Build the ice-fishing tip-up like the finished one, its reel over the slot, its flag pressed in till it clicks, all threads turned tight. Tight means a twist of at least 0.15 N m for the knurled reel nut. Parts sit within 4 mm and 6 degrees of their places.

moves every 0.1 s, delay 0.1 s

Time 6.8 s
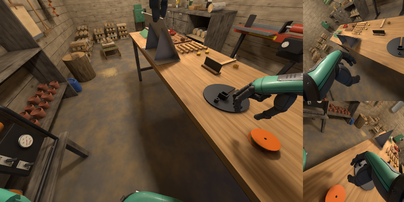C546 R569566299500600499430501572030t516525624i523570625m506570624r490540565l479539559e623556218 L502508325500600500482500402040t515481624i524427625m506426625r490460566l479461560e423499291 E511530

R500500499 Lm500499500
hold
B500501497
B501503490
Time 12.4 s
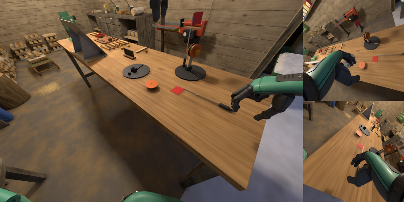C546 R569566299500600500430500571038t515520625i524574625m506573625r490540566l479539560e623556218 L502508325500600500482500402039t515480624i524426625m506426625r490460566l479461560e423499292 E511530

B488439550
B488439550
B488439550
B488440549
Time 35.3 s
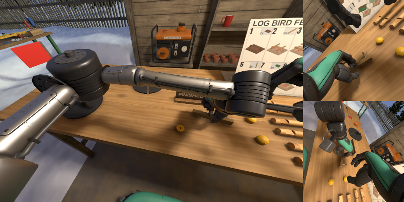C546 R581551297500600500430500571038t515520625i524574625m506573625r490540566l479539560e624551218 L551582305500600500461500408018t515470625i524436626m506437626r490460565l479461560e458532303 E511530

L497503494
L497503495i500499500
L497503494m500500501
L497503494
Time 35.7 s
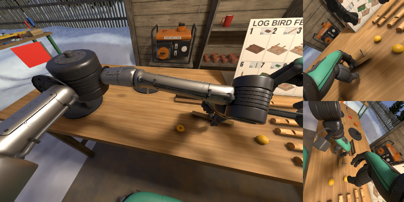C546 R581551297500600500430500571038t515520625i524574625m506573625r490540566l479539560e624551218 L550582303500600500461500408017t515470625i523439625m506437624r490460565l479461560e458532303 E511530

L498503495i500499500
L498503495
L498503495
L498500495
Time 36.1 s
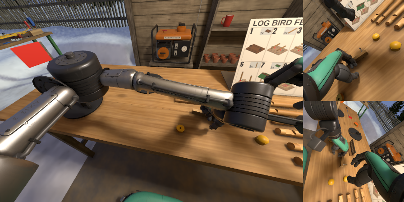C546 R581551297500600500430500571038t515520625i524574625m506573625r490540566l479539560e624551218 L549584300500600500461500408018t515470625i523437625m506437626r490460565l479461560e458533303 E511530

L498496496
L498493497
L499494498
L499496498
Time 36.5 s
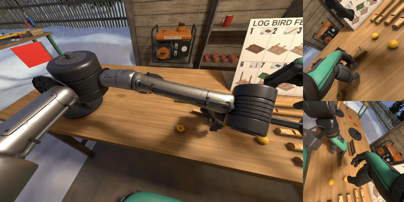C546 R581551297500600500430500571038t515520625i524574625m506573625r490540566l479539560e624551218 L548583298500600500461500408018t515470625i523437625m506437626r490460565l479461560e457532303 E511530

hold
hold
L500500501
L501499502
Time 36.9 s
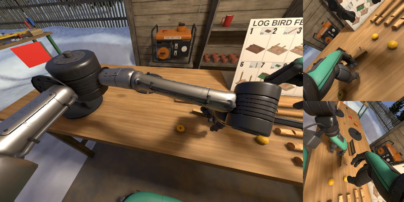C546 R581551297500600500430500571038t515520625i524574625m506573625r490540566l479539560e624551218 L548582298500600500461500408018t515470625i523437625m506437626r490460565l479461560e457532303 E511530

L502499504
L504497508
L505496512
L505497514
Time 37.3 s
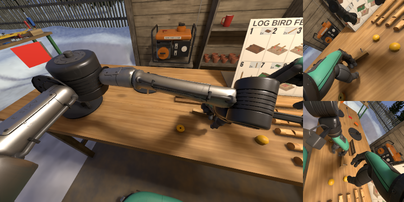C546 R581551297500600500430500571038t515520625i524574625m506573625r490540566l479539560e624551218 L549581301500600500461500408018t515470625i523437625m506437626r490460565l479461560e458532303 E511530

L505498513
L505500511e501497500
L504502509
L502504506
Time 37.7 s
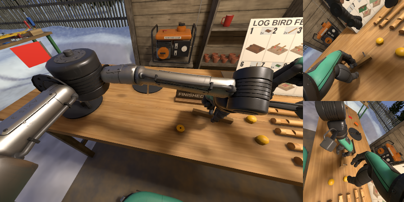C546 R581551297500600500430500571038t515520625i524574625m506573625r490540566l479539560e624551218 L552581306500600500461500408018t515470625i523437625m506437626r490460565l479461560e458531302 E511530

L501504502
L500504500
L500503500
Lm500499500
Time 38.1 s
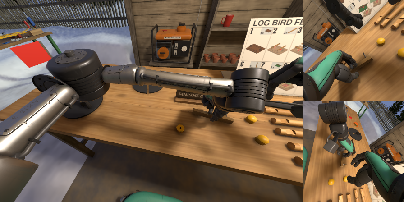C546 R581551297500600500430500571038t515520625i524574625m506573625r490540566l479539560e624551218 L552582307500600500461500408017t515470625i523437625m506438625r490460565l479461560e459532302 E511530

L500503499
Li501499501
L499503498
L498503496
L498503494
L498504493i500499500
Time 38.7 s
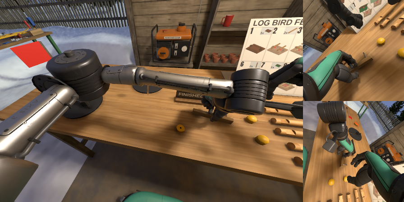C546 R581551297500600500430500571038t515520625i524574625m506573625r490540566l479539560e624551218 L552581307500600501461501408018t515470625i524436626m506437625r490460565l479461560e458532303 E511530

L498504493
L497504494i500501499
Li500502500
Li500501500
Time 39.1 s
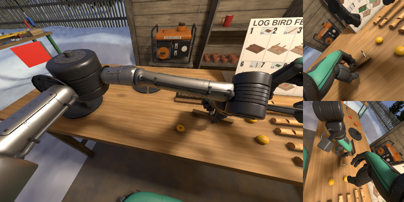C546 R581551297500600500430500571038t515520625i524574625m506573625r490540566l479539560e624551218 L551582305500600501461501408017t515470625i524438625m506437625r490460565l479461560e458532303 E511530

hold
hold
Li501497501m500499501
hold
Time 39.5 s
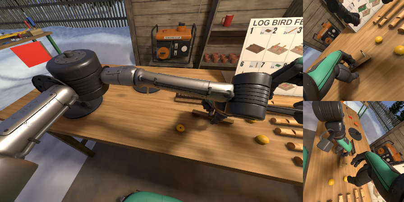C546 R581551297500600500430500571038t515520625i524574625m506573625r490540566l479539560e624551218 L551582304500600501461501408016t515470625i523439625m506437625r490460565l479461560e458532303 E511530

hold
L499503499i501496502
L499504498
L498504496i500495502
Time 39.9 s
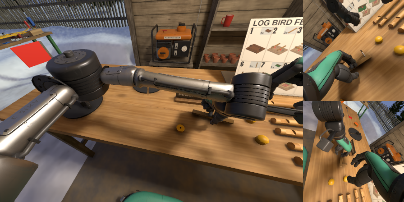C546 R581551297500600500430500571038t515520625i524574625m506573625r490540566l479539560e624551218 L551582304500600501461501408016t515470625i524439625m506438625r490460565l479461560e458532303 E511530

L498505496m500498501
L498506496i501494501
L498506496
L498507496m500497501
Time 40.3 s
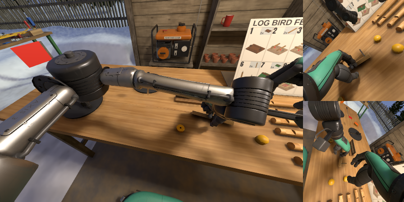C546 R581551297500600500430500571038t515520625i524574625m506573625r490540566l479539560e624551218 L550582302500600501461501408017t515470625i523438626m506439625r490460565l479461560e458532303 E511530

L498507497i501495500
L498508497m500496502
L498508497
L497507496i500497501m500495502
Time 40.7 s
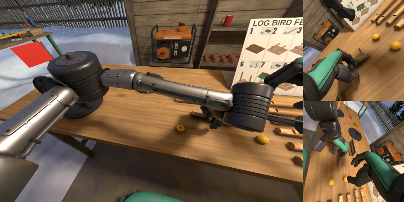C546 R581551297500600500430500571038t515520625i524574625m506573625r490540566l479539560e624551218 L550584301500600501461501408017t515470625i524436625m506439625r490460565l479461560e458533303 E511530

L497504495i500500501
L497495494i499503500m500501500
L497491494i499504499m500502499
L498491496
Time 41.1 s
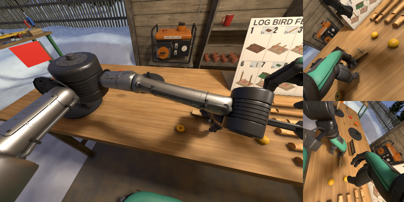C546 R581551297500600500430500571038t515520625i524574625m506573625r490540566l479539560e624551218 L548584298500600500461500408020t515470625i524435626m506435626r490460565l479461560e457533303 E511530

L499493498m500501499
hold
hold
hold
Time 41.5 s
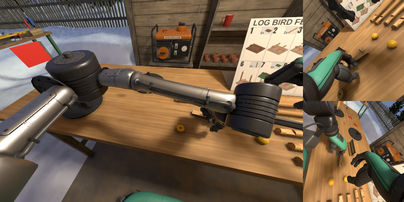C546 R581551297500600500430500571038t515520625i524574625m506573625r490540566l479539560e624551218 L548582297500600500461500408018t515470625i523437625m506437625r490460565l479461560e457532303 E511530

L500495500t500505500i500495500m500495500e499494500
L499489503500499500500t500511500i500489500m500489500
L494481513500496500500t500516500i500484500m500484500
L488475524500493500500t500518500i500483500m500482500
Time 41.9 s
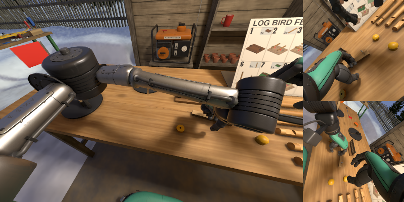C546 R581551297500600500430500571038t515520625i524574625m506573625r490540566l479539560e624551218 L547579299500600500462500408032t515477625i523429625m506429625r490460565l479461560e457531303 E511530

L482472537500489500500t500518500i500482500m500482500
R499499500 L477472546500487500500t500518500i500482500m500482500
R495496500500504500500 L472475550500486500500t500513500e479487500
R489492500500508500500 L469477550500485500500
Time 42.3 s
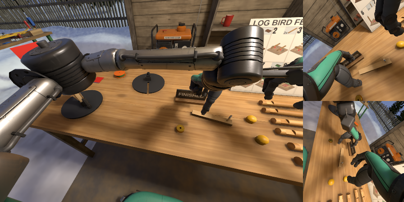C546 R581550297500600500430500572038t515520625i524574625m506573625r490540566l479539560e624551218 L539567315500600500478500403077t515499625i523406626m506407626r490460565l479461560e450527303 E511530

R478488499500515500500 L467480550500485500500
R468488500500522500500 L465483550500485500500
R460495500500525499500 L463485550501485500500
R455504500500526499500 L461487549501486500500
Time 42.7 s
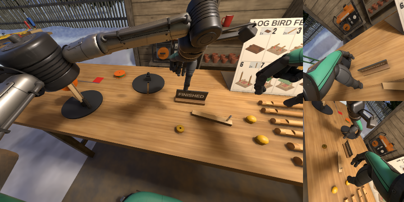C546 R571546297500600500451500587038t515520625i524574625m506573625r490540566l479539560e624549222 L525559337500600499500499400086t515504625i523403625m506403625r490460565l479461560e441524303 E511530

R452515500501526500500 L460490548501486500500e484495498
R450523500501525500500 L459492547500485500500e487495498
R450530500500525500500e480504545 L457495546500485501500e489498498
R451533500500526501500e478491545 L456497545501485501500e491499498
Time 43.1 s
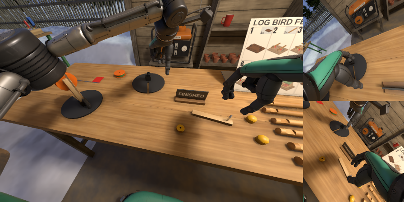C546 R550554297501600500486500599038t515520625i524574625m506573625r490540566l479539560e619551237 L507555357501600499521499402086t515504625i523403625m506403625r490460565l479461560e434522302 E511530

R453535499501526501500e475486545 L454500543501485500500e492500499
R456537499501525500500e469486546 L453502542501485500500e495502500
R461535500500523500500e465484543 L452505541501484500500e497503500
R468532500500522500500e465484537 L451509539500483500500e500504501
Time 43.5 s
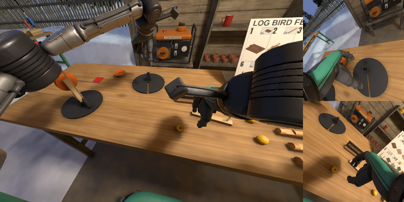C546 R530569297500600501522499597038t515520625i524574625m506573625r490540566l479539560e608547257 L487555376500600500543500410086t515504625i523403625m506403625r490460565l479461560e431522302 E511530

R478523499500517500500e473489526 L450513536500483500500e502506501
R487513499500510500500e482494515 L450516533501482501500e504506502
R494506499500505500500e492497507 L450520528501481501500
L450525524501481500500
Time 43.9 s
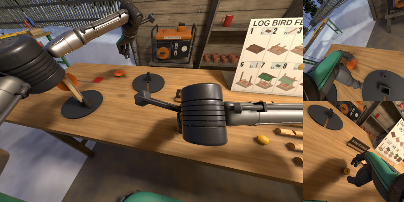C546 R522577297500600501542499591038t515520625i524574625m506573625r490540566l479539560e596541269 L466561390500600499565499424086t515504625i523403625m506403625r490460565l479461560e432524302 E511530

L452530518501481500500
L457533511500481501500
L468526506500485501500
L481517503501491500500
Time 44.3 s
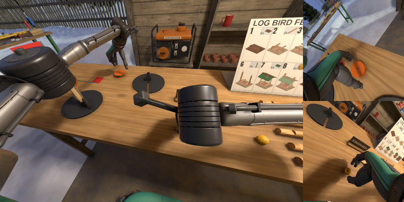C546 R522578297501600501543499590038t515520625i524574625m506573625r490540566l479539560e595541269 L446574397500600499583499444086t515504625i523403625m506403625r490460566l479461560e436529303 E511530

L492508500501496500500
hold
L500500500
L500500500
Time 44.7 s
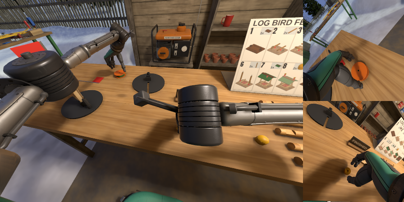C546 R522578297500600501543499590038t515520625i524574625m506573625r490540566l479539560e595541270 L442577398501600500586499449086t515504625i523403625m506403625r490460566l479461560e436532303 E511530

R500501500
R500506501 L500503500
R500512502499500501500e503498498 L499507501
R500518502e504494498 L499513501500500501500
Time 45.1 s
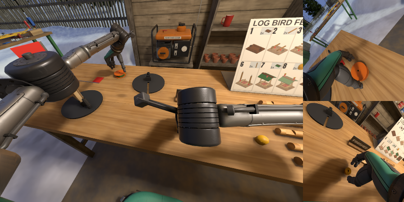C546 R522580297500600500543499590038t515520625i524574625m506573625r490540566l479539560e595542269 L442578398501600500586500449086t515504625i523403625m506403625r490460566l479461560e436532303 E511530

R500520501e502492499 L498518501
R500517500e501494500 L499519500
R500510500e501494500 L500517500
R500505499 L500512500
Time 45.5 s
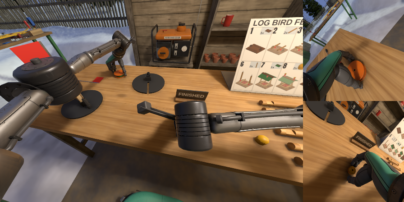C546 R521586298500600500543500590038t514520625i523573625m506573625r490540566l479539560e596539269 L442585398500600500586500449086t515504625i523403625m506403625r490460566l479461560e437535303 E511530

L500506501
Rt501500500
Ri500499500
L500503500
Lt500500499m501499500
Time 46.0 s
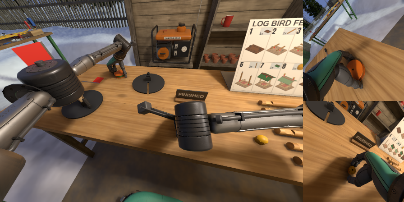C546 R521587298499600500543500590038t515520624i524574625m507573625r490540566l479539560e596538269 L441587399499600501586501449085t515504625i523403625m506403625r490460566l479461560e437537304 E511530

hold
Rt501503500i500498500m500498500 Lt500499499i500503500m500503500
R500502500t501508500i500492500m500492500e501497500 L500500501t500494500i500508500m500509501
R500499500t501503500i500497500m500498500e499492501 L500498501t500488501i500512500m500513501
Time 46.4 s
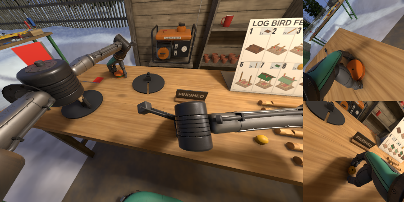C546 R522587298499600500543500590038t515520624i524574625m507573625r490540566l479539560e596538269 L441587398499600501586501449085t515503624i523404625m506403625r490460566l479461560e437537304 E511530

R500499500t502520495i499490498m499492497r500500499l500500498 L501498500t500486501i500511500m500513501
Rt504537485i498482494m499483493r500500497l501500497 Lt500488500i500511500m500512500
Rt506546475i497476491m499477489 Lt500491500i500505500m500505500
Rt504534483i498480493m499482492r500500497l501501497 Lt500503500i501500500m500501500
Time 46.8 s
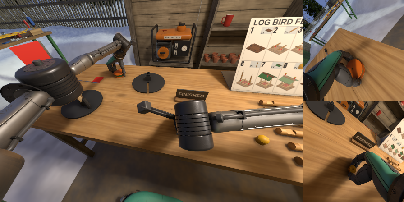C546 R522586298500600500543500590019t516532623i524567624m506567624r490540565l479539558e596536269 L442586398499600500586501449060t515491625i523417626m506416626r490460566l479461560e437536303 E511530

R500499500t502527488i498484495m499484494r500500497 Lt501483498i499508499m500509498r500500499l500499499
Rl501501498 Lt503463492i498518497m500518495r500500497l501500497
Rm501486495r500500497l500500498 Lt505449483i498526495m499525492l501500497
Lt504452484m499526491r500500497l501499497
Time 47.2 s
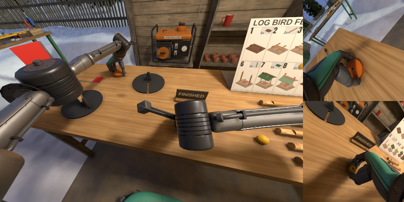C546 R522586298500600500543500590017t516533623i525567624m505565624r490540561l479540555e596536269 L442586398499600500586501449055t515488624i524420625m506417626r490460564l479461558e437536303 E511530

Rt503528488i496483495m501486494r500501497l500500498 Lt505451482i497528494m499531490r500500497l501499497
Lt505453483m500533489
Rt503528487i496482494m500484493r500501498l500501498 Lt505455485i497528494m500532490r500500497l500500498
Lt505459487i497525495m501530490l500500498
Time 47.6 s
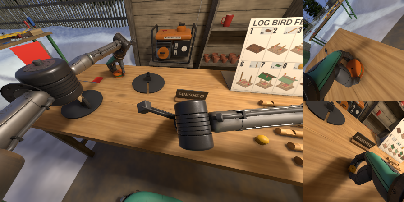C546 R522586298500600500543500590018t516533623i524567625m506565624r490541558l479540553e596536269 L442586398499600500586501449052t514485624i524420625m505416626r490460561l479460555e437536303 E511530

Lt504464490i497522496m501525493r500499497l500500498
Rm499485494r499501499l500501499 Lt504468493i497520497m501523494l500499498
Lt503471494i497518497m501521494
R500499500 Lt503473495i497517498m501522494r499499499
R500497500t504529486m500485493r500502499e500495500 L500498500t503474495i497516498m501521494r499499499l500499499
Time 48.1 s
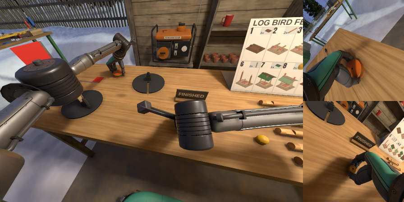C546 R522586298500600500543500590018t516533623i524567625m505565624r490542556l478541551e596536269 L441586398499600500586501449052t514486624i525420625m505417626r491459557l479459552e437536303 E511530

R501494500e501489499 L501495500t503471494i497517497m500522494
R502486500500497500500t504530486i497481493e504480496 L506486500t504465492i497520497m500524493r500499499
R504478501500493500500t503531485i497480493m501484493e510474491 L513477499500502500500t504462490i497521496m500525492
R510474502500484500500t503532484i497479492m501484492e522479479 L528473497500504500500i497522496m501526492
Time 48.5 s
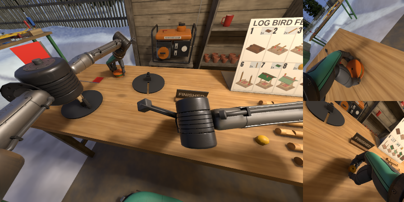C546 R522583298500600500542500591017t516533623i524567625m505565624r490543556l478542551e597531268 L442584398500600500586500449052t515486624i524421625m505417626r490458556l478458551e438535303 E511530

R514475504500478500500m501483492e531488470 L538476495500505500500
R511484503500484500500 L529485496500504500500
hold
L499500500
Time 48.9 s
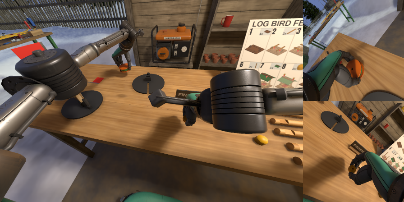C546 R526574299500600500518500598017t516533623i524566625m506565624r490543556l478542551e606525259 L455575397499600500583501444052t515486624i524421625m506418626r490458556l478458551e442531304 E511530

Rt503532485i497481493m499484493 Lt504464491i497521496m500525492
hold
R501499499t503530485m500485493
Rt504529486 Lt504466491i497520496m501524492
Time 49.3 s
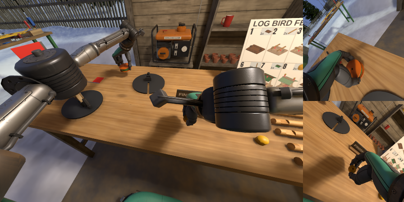C546 R526574299500600500518500598017t515533623i525566625m505565624r490543556l478542551e607525259 L455575397500600500583500444052t515486624i524421625m505418626r490458556l478458551e442531304 E511530

L500500500t504466492
R501499499
Rt504529487i496483494m499486494
Lm500523492
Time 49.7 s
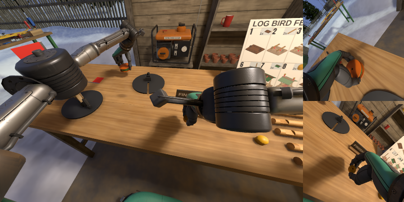C546 R527574299500600500518500598017t515533623i525566625m506565624r490543556l478542551e607525259 L455575397500600500583500444052t515486624i525421625m506418626r490458556l478458551e443531304 E511530

L500499499
hold
R505495502500493501500 L513495496500502500500
R514486505499481501500t504530486i496482493m501485493 L536488489500506500500
